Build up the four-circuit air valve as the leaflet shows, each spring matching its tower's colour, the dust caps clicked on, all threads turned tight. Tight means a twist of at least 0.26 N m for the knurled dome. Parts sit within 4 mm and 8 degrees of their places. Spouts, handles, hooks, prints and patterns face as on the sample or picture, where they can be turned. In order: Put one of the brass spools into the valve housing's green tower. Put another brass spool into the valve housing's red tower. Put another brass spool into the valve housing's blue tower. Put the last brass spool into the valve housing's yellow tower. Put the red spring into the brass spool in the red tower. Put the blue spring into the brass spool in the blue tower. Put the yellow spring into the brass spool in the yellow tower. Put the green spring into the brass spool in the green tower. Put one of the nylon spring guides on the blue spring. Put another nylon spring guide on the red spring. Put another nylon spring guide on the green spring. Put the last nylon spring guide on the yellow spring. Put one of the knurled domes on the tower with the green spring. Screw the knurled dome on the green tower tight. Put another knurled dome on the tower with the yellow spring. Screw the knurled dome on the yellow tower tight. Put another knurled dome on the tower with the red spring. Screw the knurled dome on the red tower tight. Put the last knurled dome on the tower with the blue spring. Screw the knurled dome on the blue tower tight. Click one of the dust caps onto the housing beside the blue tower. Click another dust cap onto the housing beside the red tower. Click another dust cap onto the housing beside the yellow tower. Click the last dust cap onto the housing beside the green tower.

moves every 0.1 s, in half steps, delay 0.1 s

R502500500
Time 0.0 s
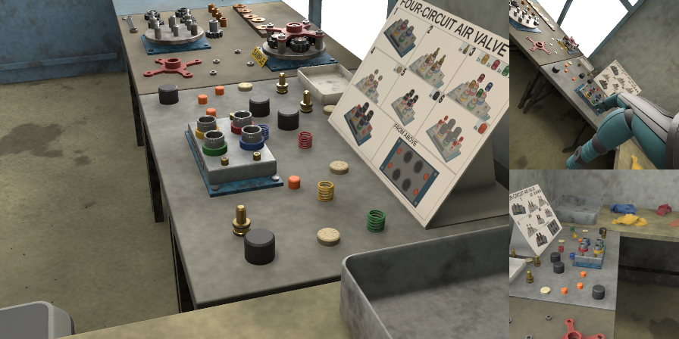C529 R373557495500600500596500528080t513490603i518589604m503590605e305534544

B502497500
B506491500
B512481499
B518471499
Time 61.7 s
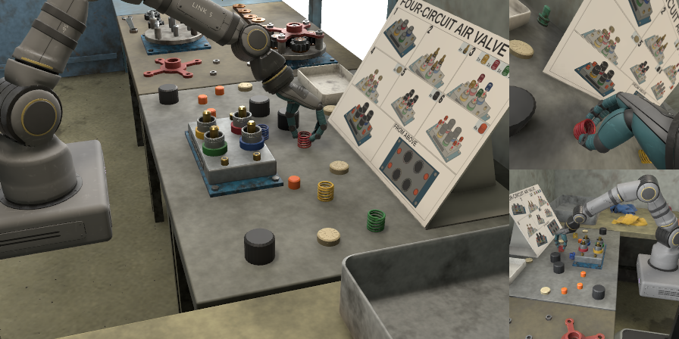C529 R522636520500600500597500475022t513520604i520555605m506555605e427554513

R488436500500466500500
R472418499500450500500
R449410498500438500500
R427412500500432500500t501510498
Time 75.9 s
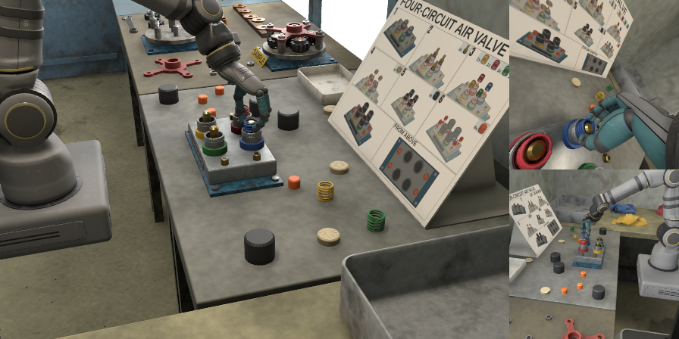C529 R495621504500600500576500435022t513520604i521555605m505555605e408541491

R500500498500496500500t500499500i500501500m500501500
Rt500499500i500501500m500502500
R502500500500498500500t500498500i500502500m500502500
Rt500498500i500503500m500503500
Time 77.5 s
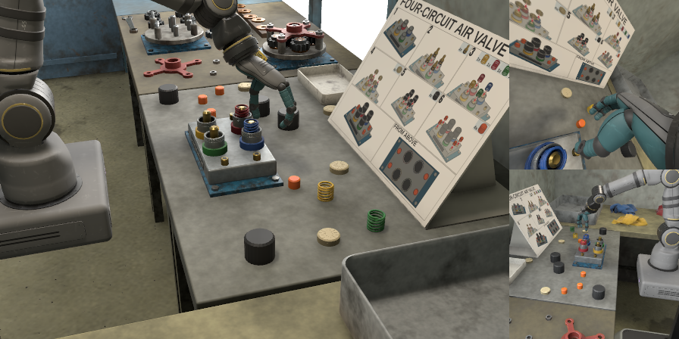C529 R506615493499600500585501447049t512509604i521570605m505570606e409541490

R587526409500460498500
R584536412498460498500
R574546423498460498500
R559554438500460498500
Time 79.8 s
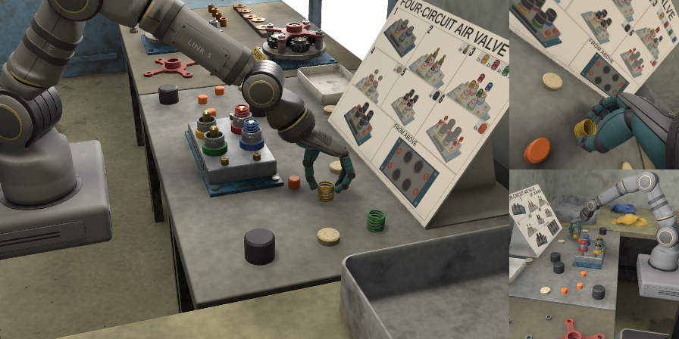C529 R528637471500600500600500491027t513518605i520559605m505558606e433551478

Rt500499500i500495500m500499499
Rt500501500i500499500m500498499
Rt500507499i500499500m500497499
Rt501512498i499497499m500495499
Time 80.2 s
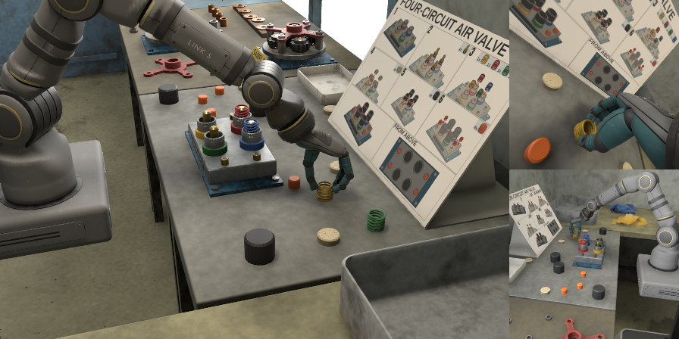C529 R528637471500600500600500491024t513518605i520555606m505555605e433551478

Rt501510498
Rt501509498i499495499m500494498
hold
R500496500t500509498
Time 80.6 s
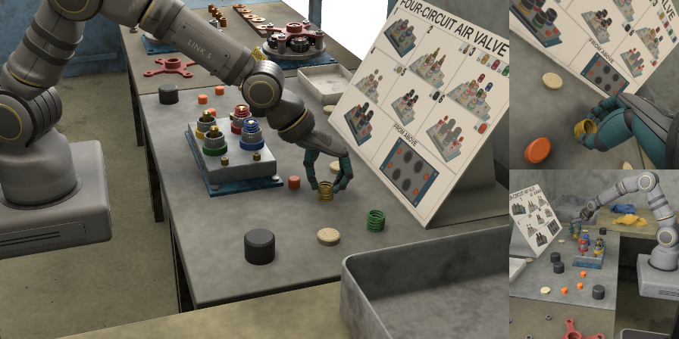C529 R528637471500600500600500491022t513520605i520556606m505555606e433551478

R500488500
R500472500
R497450504500504500500
R486430511500508500500
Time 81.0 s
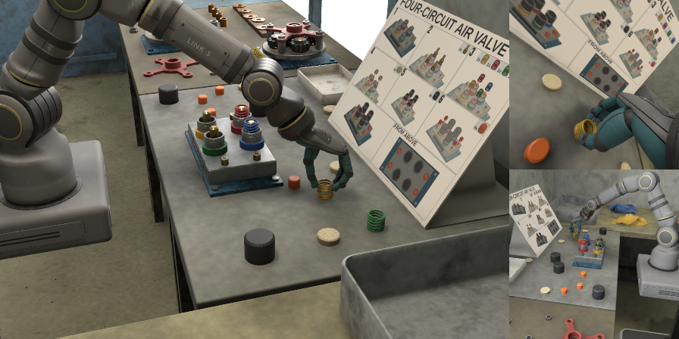C529 R528635471500600500600500491022t513520605i520555606m505554606e432551478

R468414526500512500500
R449412541500514500500
R430420558500514500500
R415438571500514500500t500511497i500495498m500494498
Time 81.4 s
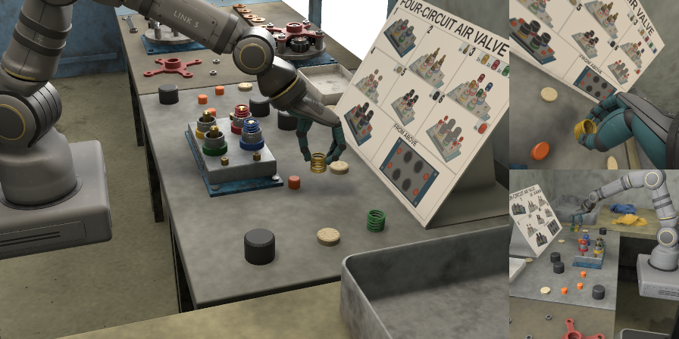C529 R523622475500600500599500486022t513520605i520555606m505554606e424546482

R405454579500514502500t500512497
R401468583502514502500t500513497i499494498m500493498
R400474585502514502500
R400478585500516502500
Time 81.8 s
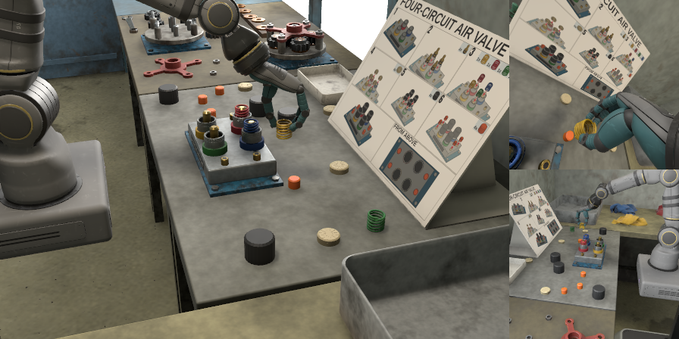C529 R508613487500600500597500478021t513520604i520555605m505554606e408541487

R400478585500516502500m500493497
R400480585500516500500
R401484583500514500500e424506506
R408492578500514502500
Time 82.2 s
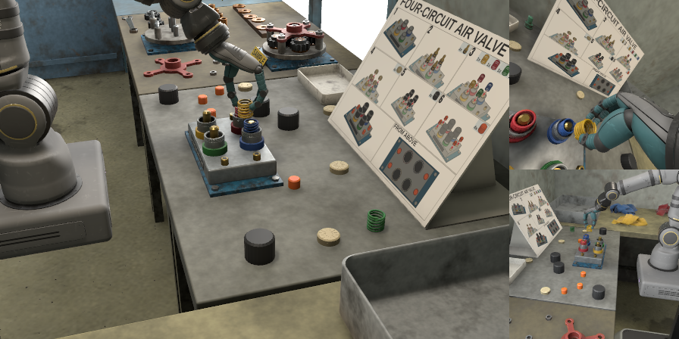C529 R491609502500600500595500469021t513520605i520555605m505554606e392540487

R417504570500514502500
R436516555500514502500
R456524536500512502500
R477524522
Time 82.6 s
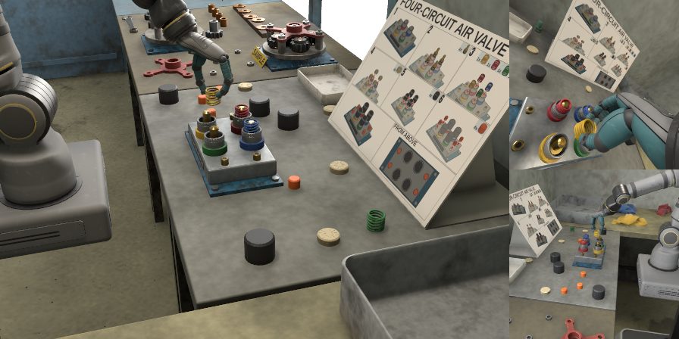C529 R476609514501600500592499461021t513520605i520555605m505554606e383541488

R490520510502504502500
hold
hold
hold
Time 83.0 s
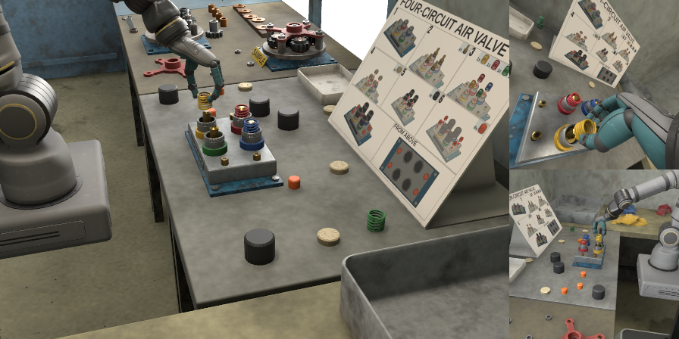C529 R473612517500600500591500458021t513520605i520555605m505554606e383541489

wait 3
R502502498
R503506496
R505508495
R503510496
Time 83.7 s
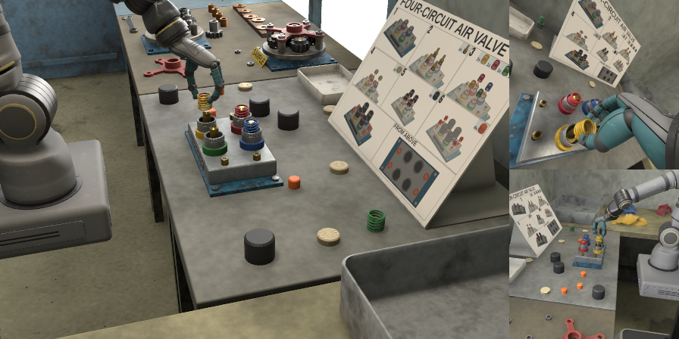C529 R473613517500600500591500458021t513520605i520555605m505554606e383541489

R502512498
R502514498
R502514498
R502514498
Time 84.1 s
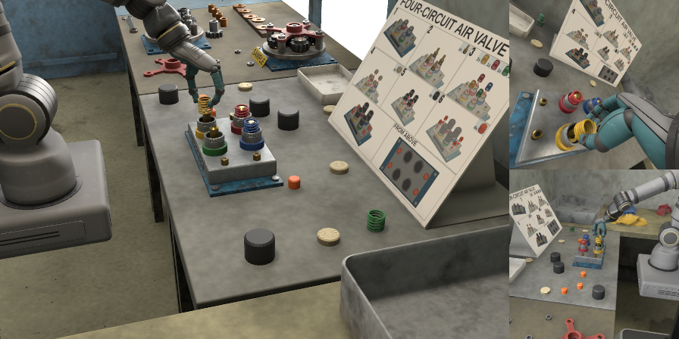C529 R473615516500600500591500458021t513520605i520555605m505554606e384541489

R502514500500508500500
R500514498500524500500t502513497i499495499
R500512498500538500500
R502512500500546500500
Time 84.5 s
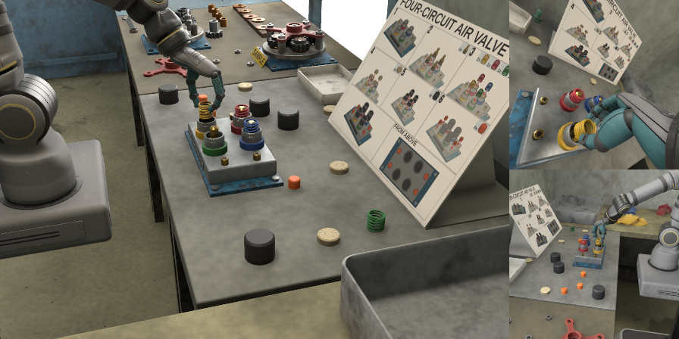C529 R473617516500600500589500454021t513520605i520555605m505554606e386540490

R502510500500550500500
R502510500500550500500
R500510498500540500500
R500510498500524500500
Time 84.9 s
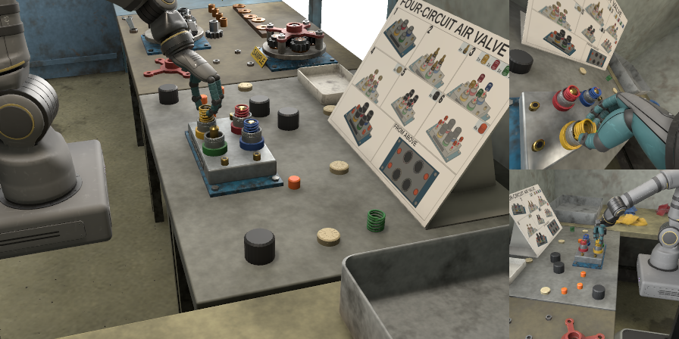C529 R473619516500600500572500431022t514520605i520555605m505554606e394540491

R500510498
R500510498
R502510498t500513497
hold
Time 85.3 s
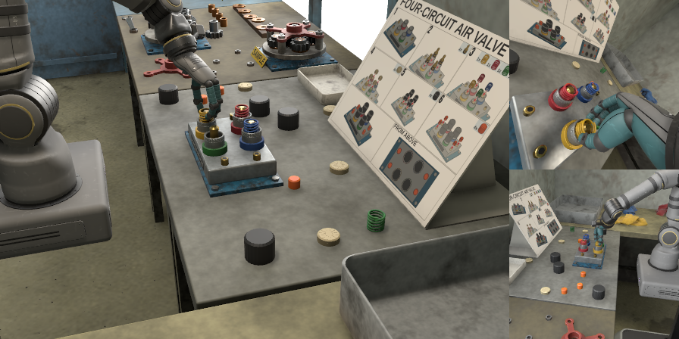C529 R473621516500600500564500424021t514520605i520555605m505554606e398540492

hold
hold
R502502500t500506499i500497499m500497499
R502502500500496500500t501500500i500501500m500499500
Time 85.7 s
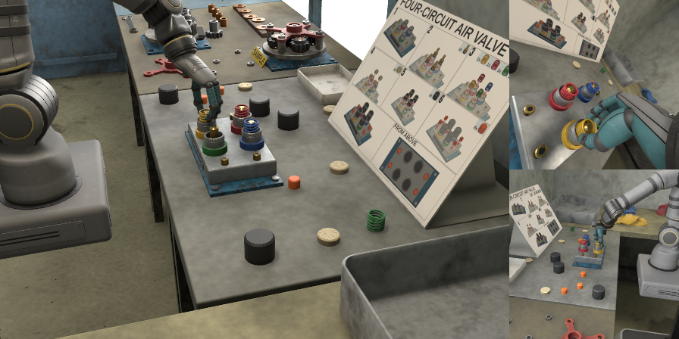C529 R473621516500600500565500424021t514520605i520555605m505554605e398540492

Rt500499500m500501500
Rt500499500i500502500m500502500
R500500498t500498500i500502500m500502500
Rt500498500i500503500m500503500
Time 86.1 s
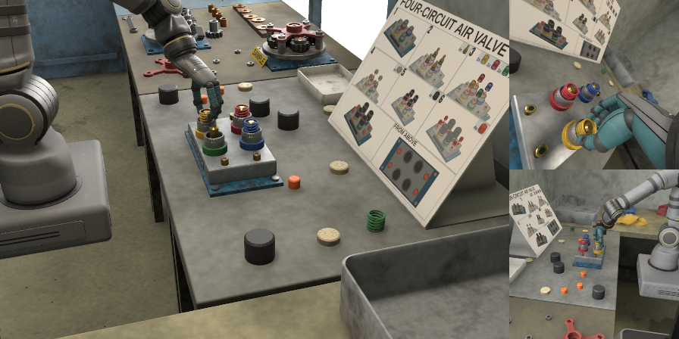C529 R473621516500600500566500425025t514518605i520557605m505555606e398540492

Rt500494500i500507500m500508500
Rt499497500
R502496500
R502488500
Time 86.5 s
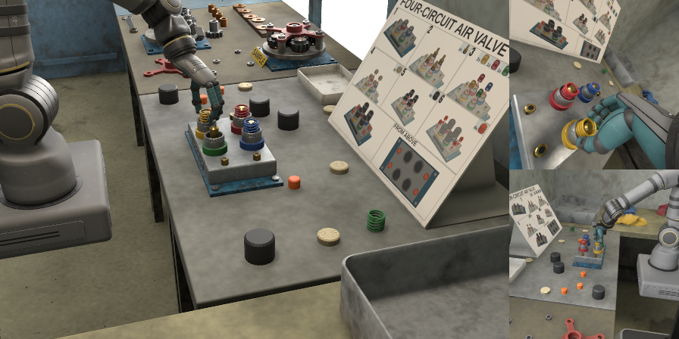C529 R473621516500600500566500425036t514514605i520563605m505562606e398540492

R502470500
R500448498
R500428498
R500416498
